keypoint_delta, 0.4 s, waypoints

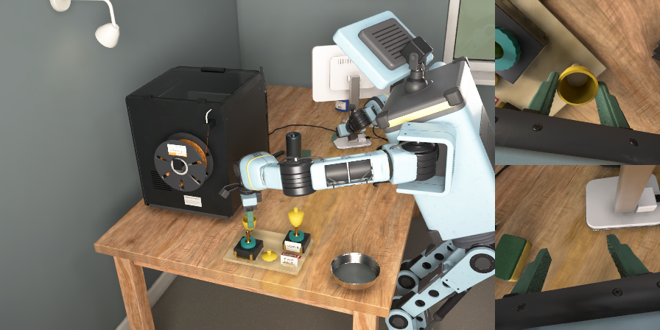R 355 972 2079, -21 66 72, 96 0 28, 76. L -60 1012 1522, -1 100 1, -13 -1 99, 49. Base. Camera 1082, -3 46 89, 100 7 0

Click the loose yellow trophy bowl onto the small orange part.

R500500500 L499454484502501491499501511 B500500500
